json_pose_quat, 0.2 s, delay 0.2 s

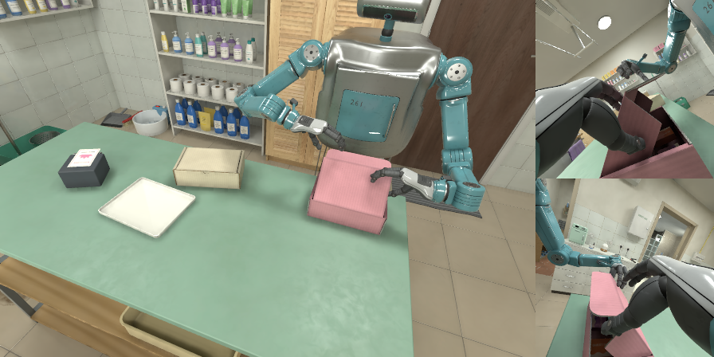R 394 -96 986, -19 59 -78, 43 77 48, 82, tips 15 -2 125, 21 95 125, 4 95 125. L 444 88 911, -15 -73 -66, -13 68 -72, 67, tips 15 -6 124, 21 -90 125, 4 -87 125. Base. Camera 1192 -54 1465, -74 -23 -63, -32 95 3
{"right": {"position": [0.394, -0.096, 0.986], "rotation": [0.158, -0.182, -0.927, -0.289], "gripper": 0.082, "thumb": [0.015, -0.002, 0.125], "index": [0.021, 0.095, 0.125], "middle": [0.004, 0.095, 0.125]}, "left": {"position": [0.444, 0.088, 0.911], "rotation": [0.095, 0.029, -0.912, 0.398], "gripper": 0.067, "thumb": [0.015, -0.006, 0.124], "index": [0.021, -0.090, 0.125], "middle": [0.004, -0.087, 0.125]}, "base": [0.000, 0.000, 0.000]}

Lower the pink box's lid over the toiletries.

{"right": {"position": [0.391, -0.044, 0.989], "rotation": [0.253, -0.406, -0.872, -0.102], "thumb": [0.014, -0.002, 0.125]}, "left": {"rotation": [0.095, 0.028, -0.912, 0.399], "gripper": 0.066, "thumb": [0.014, -0.007, 0.125], "index": [0.021, -0.089, 0.125], "middle": [0.004, -0.086, 0.125]}}
